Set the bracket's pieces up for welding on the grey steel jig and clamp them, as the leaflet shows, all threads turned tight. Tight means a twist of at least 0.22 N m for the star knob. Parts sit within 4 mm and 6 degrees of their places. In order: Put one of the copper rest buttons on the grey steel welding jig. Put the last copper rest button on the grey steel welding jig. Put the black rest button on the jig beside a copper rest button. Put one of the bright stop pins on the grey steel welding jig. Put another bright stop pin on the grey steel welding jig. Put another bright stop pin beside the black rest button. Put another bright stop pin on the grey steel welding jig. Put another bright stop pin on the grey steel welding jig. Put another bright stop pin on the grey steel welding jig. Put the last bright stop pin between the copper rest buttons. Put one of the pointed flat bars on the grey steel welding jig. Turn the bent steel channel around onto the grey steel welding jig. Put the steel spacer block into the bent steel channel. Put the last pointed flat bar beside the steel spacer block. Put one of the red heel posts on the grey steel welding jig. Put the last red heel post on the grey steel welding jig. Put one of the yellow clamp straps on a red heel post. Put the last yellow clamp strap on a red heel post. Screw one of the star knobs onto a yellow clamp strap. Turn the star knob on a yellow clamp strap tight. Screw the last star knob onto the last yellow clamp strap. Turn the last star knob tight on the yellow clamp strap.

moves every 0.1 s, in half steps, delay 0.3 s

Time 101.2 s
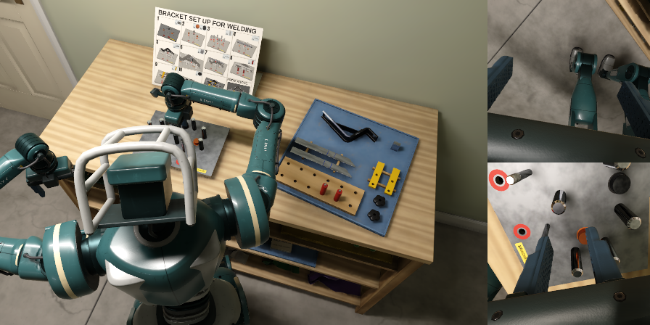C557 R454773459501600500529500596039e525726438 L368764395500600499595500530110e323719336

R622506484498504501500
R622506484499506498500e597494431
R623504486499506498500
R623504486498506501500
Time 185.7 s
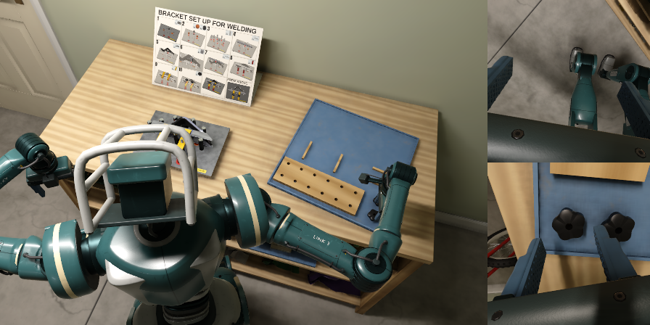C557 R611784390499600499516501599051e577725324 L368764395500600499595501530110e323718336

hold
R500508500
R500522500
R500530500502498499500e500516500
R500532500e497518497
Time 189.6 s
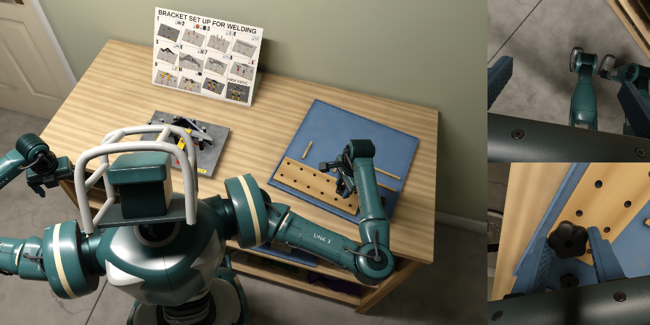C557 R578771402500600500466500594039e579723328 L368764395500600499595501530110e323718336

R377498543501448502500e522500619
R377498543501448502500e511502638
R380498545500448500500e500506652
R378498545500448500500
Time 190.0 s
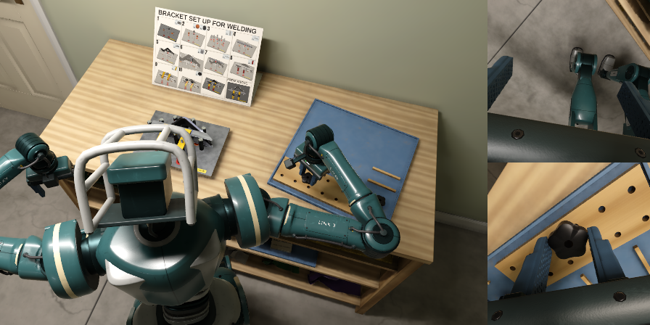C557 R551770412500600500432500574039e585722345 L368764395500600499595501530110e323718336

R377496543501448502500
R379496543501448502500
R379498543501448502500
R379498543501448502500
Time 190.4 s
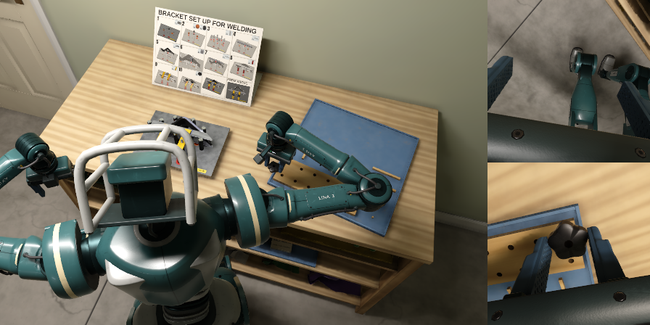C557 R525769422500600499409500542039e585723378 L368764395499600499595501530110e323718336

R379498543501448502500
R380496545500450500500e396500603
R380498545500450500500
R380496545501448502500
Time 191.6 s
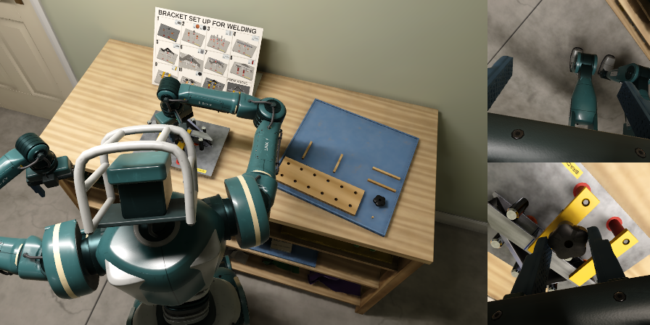C557 R447768450501600498427499432039e519725439 L368764395499600499595501530110e323718336

R484506511
R497504505500498500500
hold
R501500502
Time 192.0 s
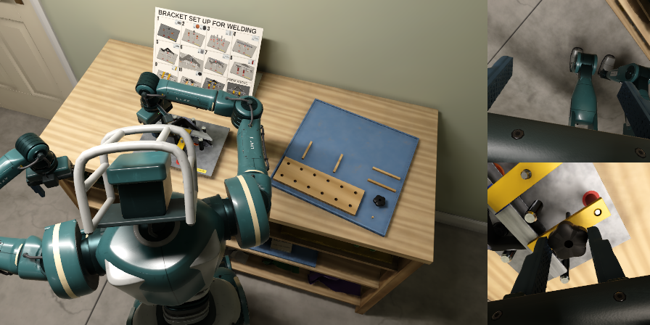C557 R433769455500600499442499418039e505724439 L368764395500600499595501530110e323718336

hold
hold
R501500502500496500500
R501500502500490500500
R501502502502484499500
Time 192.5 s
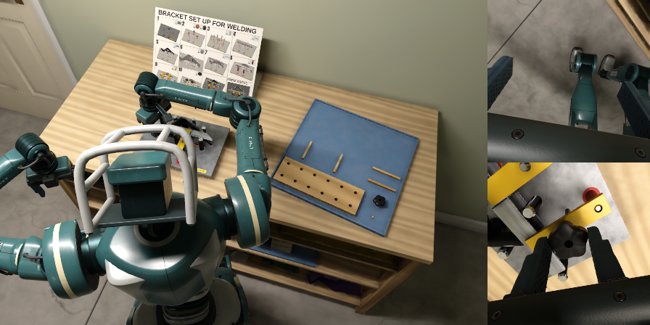C557 R432769455500600499443499418039e504725439 L368764395500600499595501530110e323718336

R501504502502480499500
R501504502500480500500
R501504502500484500500
R500506500501490502500
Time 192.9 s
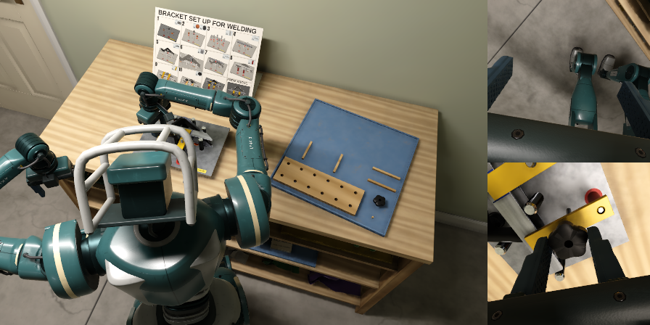C557 R432769456501600500451500413039e504724439 L368764395500600499595501530110e323718336

R500508500
R500510500500498500500
R500514500
hold
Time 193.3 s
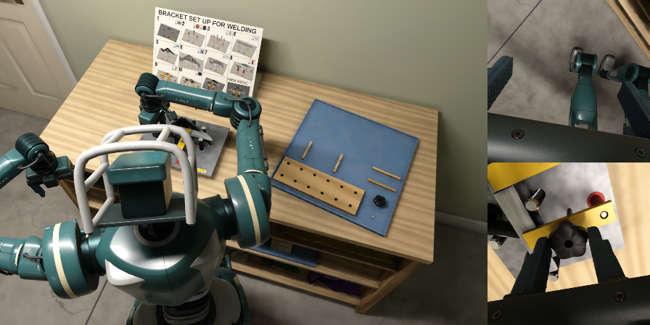C557 R432771456500600500460500408039e505725439 L368764395500600499595501530110e323718336

hold
hold
R501498502502548499500
R501500504502594499500
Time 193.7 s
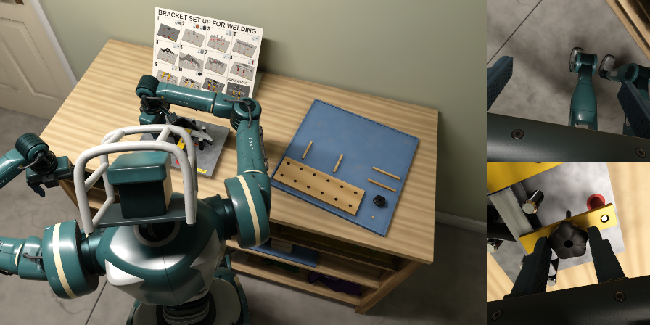C557 R432773456500600499461499408039e505726439 L368764395500600499595501530110e323718336

R501500504500608500500
R501500504502610499500
R501500502502612499500
R502500501500610500500
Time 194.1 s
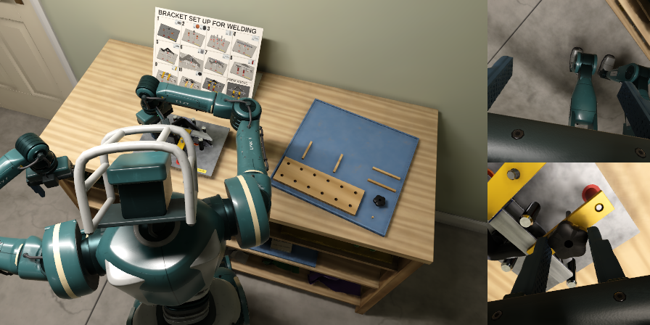C557 R432773456500600499425500433039e505726439 L368764395500600499595501530110e323718336

R502500501499610498500
R502500501499610498500
R502500501499610498500
R502500501499610498500
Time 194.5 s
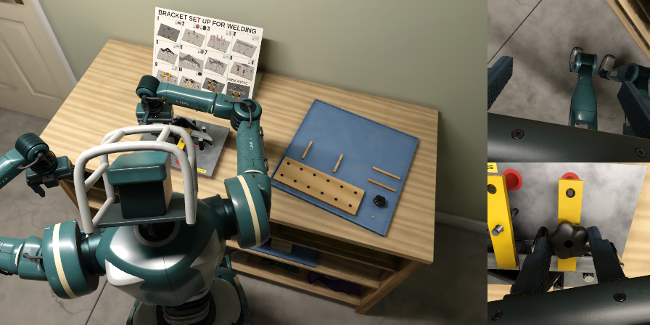C557 R433773456500600499400500510039e505727439 L368764395500600499595501530110e323718336

R502500501499610498500
R501500502499612498500
R501500502499610498500
R501500502499610498500
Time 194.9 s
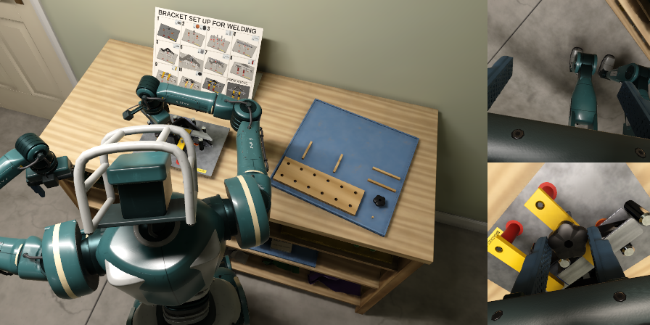C557 R433773456500600500440500580039e505727439 L368764395500600499595501530110e323718336

R501500502498612501500
R501500502498610501500
R501500502498610501500
R501500502498612501500
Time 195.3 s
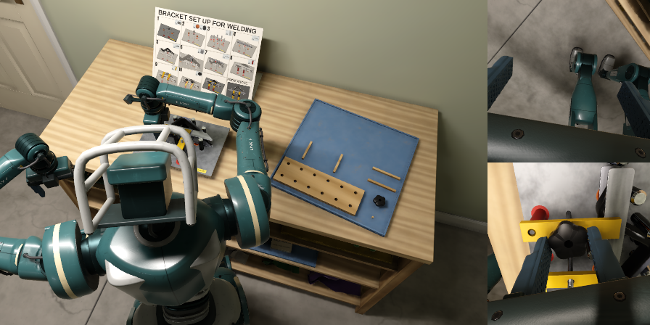C557 R433773455500600500519500598039e505728439 L368764395500600499595501530110e323718336

R501500502498610501500
R501500502498610501500
R501500502500610500500
R501500502500610500500
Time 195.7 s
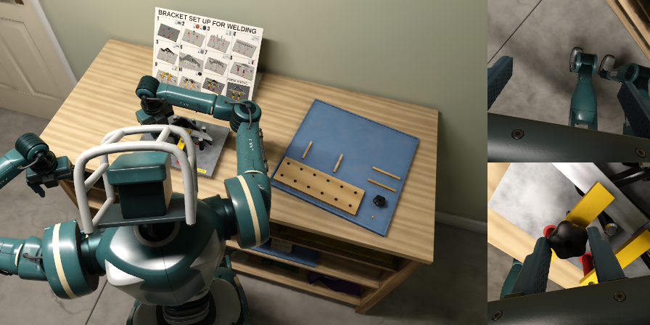C557 R433773455500600500585500552039e505729439 L368764395500600499595501530110e323718336

R501500502500610500500
R501500502500610500500
R501500502500610500500
R501500502500610500500
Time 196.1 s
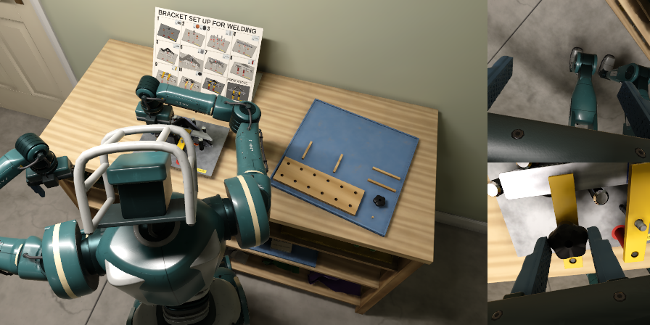C557 R432773455500600499596499473039e504730439 L368764395500600499595501530110e323718336

R501502502500610500500
R501502502500602500500
R501500502500564500500
hold
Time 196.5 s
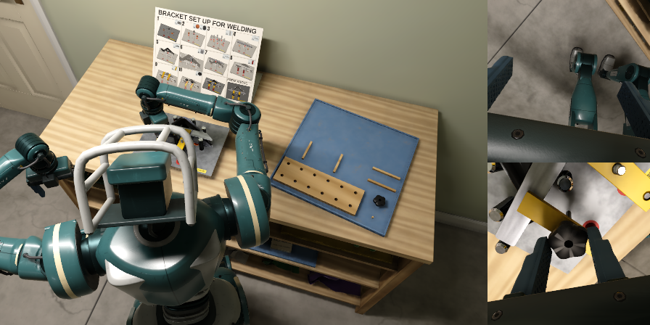C557 R432773455500600499545499411039e504731439 L368764395500600499595501530110e323718336

R501500502500504500500
hold
hold
R501500502500498500510
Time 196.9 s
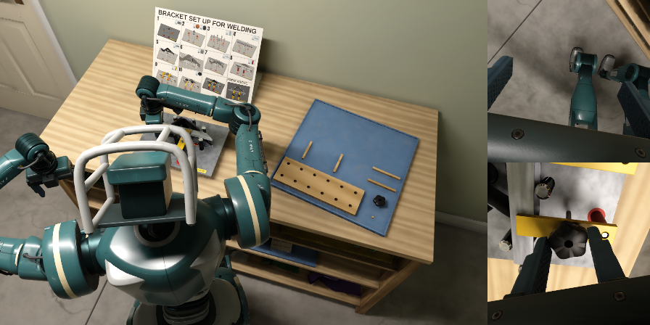C557 R432773456500600499508499400039e504731439 L368764395500600499595501530110e323718336

R501500502500498500508
R501500502500500500500
hold
R500500500500492500500
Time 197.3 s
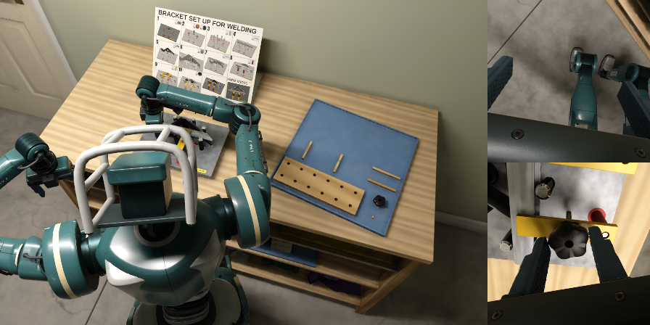C557 R432773456500600499508499400046e504732439 L368764395500600499595501530110e323718336

R500500500500454500500
R500500500500416500500
R500500500500398500500
R500500500500394500500
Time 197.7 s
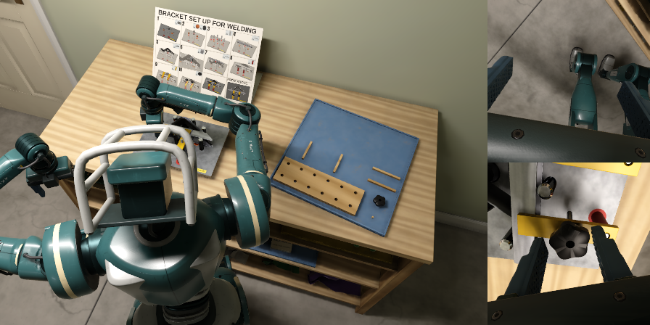C557 R432773456500600499514499401047e504731439 L368764395500600499595501530110e323718336

R500500500500392500500
R500500500500394500500
R500500500501394502500
R500500500501394502500
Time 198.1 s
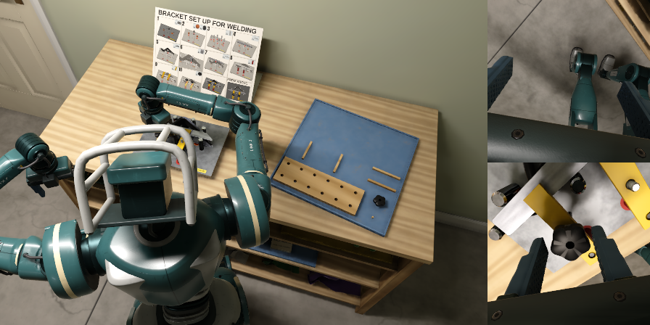C557 R432773456500600499579499439047e504730439 L368764395500600499595501530110e323718336

R500498500500394500500
R499498498500392500500
R499500498500392500500
R502500499500394500500
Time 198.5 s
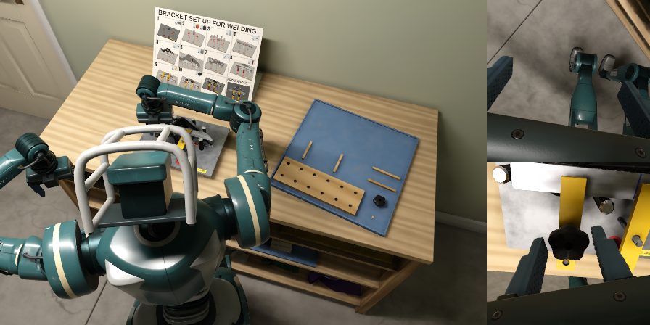C557 R433773456500600499599500514047e505729439 L368764395500600499595501530110e323718336

R500500500500394500500
R500500500500394500500
R500500500500394500500
R500500500501394502500
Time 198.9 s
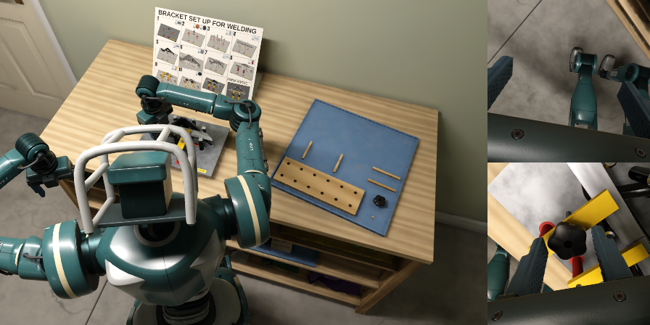C557 R433773456501600499558500582047e505728439 L368764395500600499595501530110e323718336

R500500500501394502500
R500500500500394500500
R500500500500394500500
R500500500500392500500
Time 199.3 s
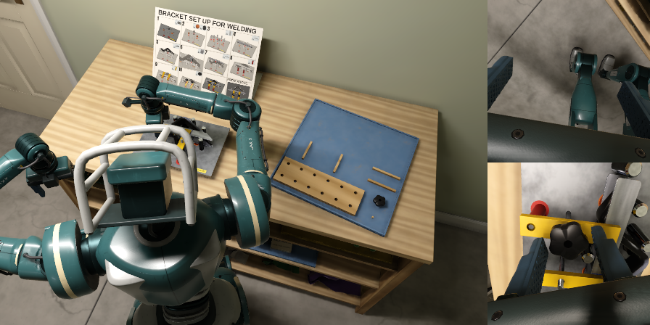C557 R433773456500600499481501598047e505727439 L368764395500600499595501530110e323718336

R500500500500392500500
R500500500500394500500
R500500500500394500500
R500500500500394500500
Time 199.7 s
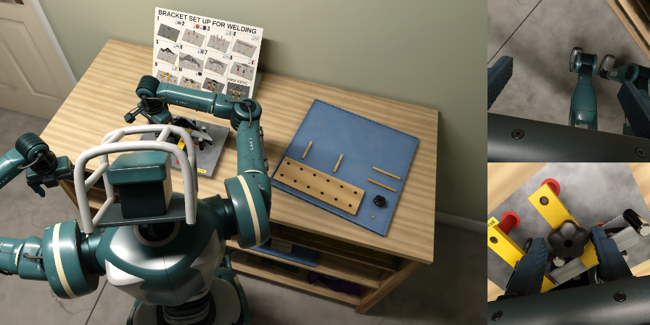C557 R433773456500600500416501554047e505727439 L368764395500600499595501530110e323718336

R500500500500394500500
R500500500500394500500
R500500500500394500500
R500500500500400500500
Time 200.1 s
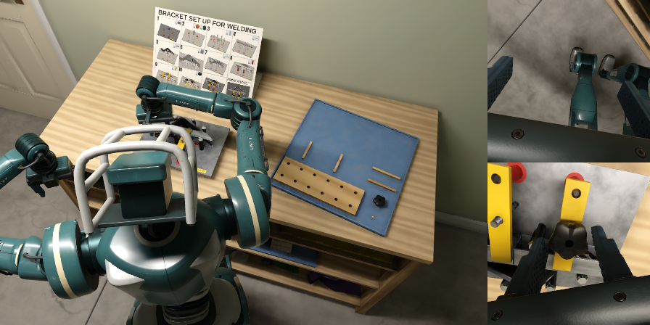C557 R433773456500600500403500477047e505726439 L368764395500600499595501530110e323718336

R500500500500438500500
R500500500500478500500
hold
hold
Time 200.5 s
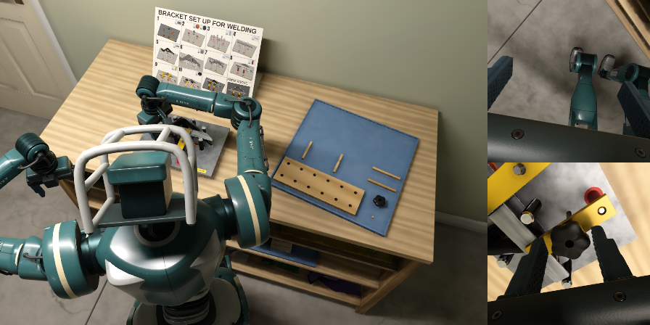C557 R433773456500600499444500417047e505726439 L368764395500600499595501530110e323718336

R500500500500500500460
R500500500500500500460
R500500500500500500460
R501500502500502500490
R501500502500508500490
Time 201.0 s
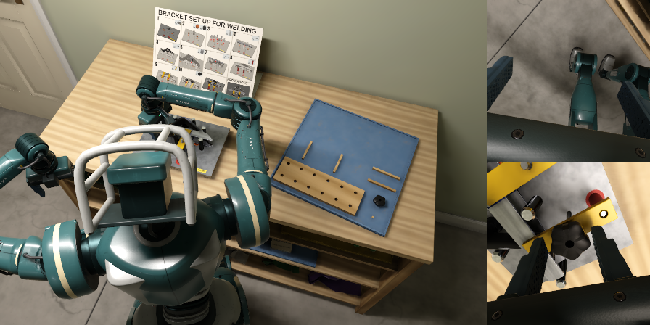C557 R433773456500600499447500415044e505726439 L368764395500600499595501530110e323718336

R501500502502544499490
R501500502502586499500
R501500502500604500500
R501500502500606500500
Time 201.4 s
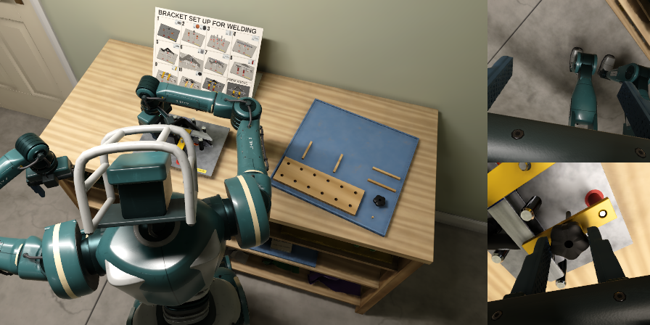C557 R433773456500600499445499416039e505726439 L368764395500600499595501530110e323718336

R501500502500606500500
R501500502499608498500
R501500502499608498500
R501500502500606500500
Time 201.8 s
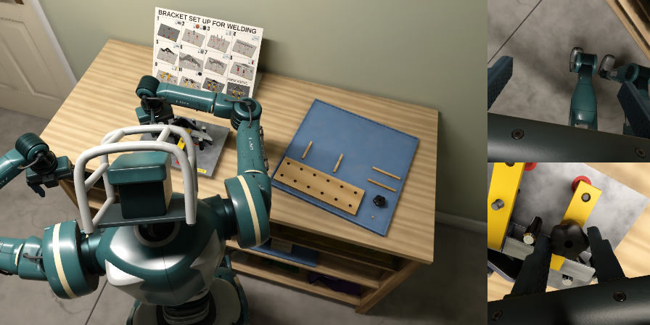C557 R433773456500600499404500472039e505726439 L368764395500600499595501530110e323718336

R501500502499606498500
R501500502499606498500
R501500502499608498500
R501500502499608498500
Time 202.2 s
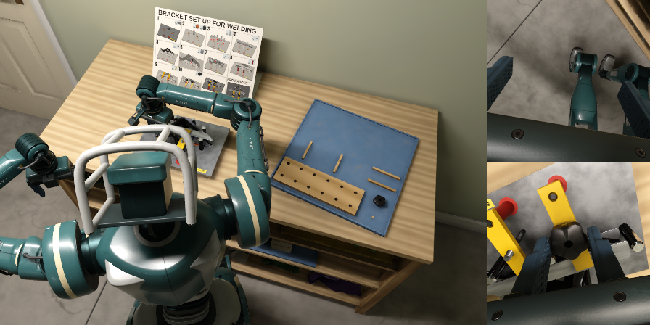C557 R432773456500600499413500550039e505727439 L368764395500600499595501530110e323718336

R501500502499606498500
R501500502499606498500
R501500502500608500500
R501500502500608500500
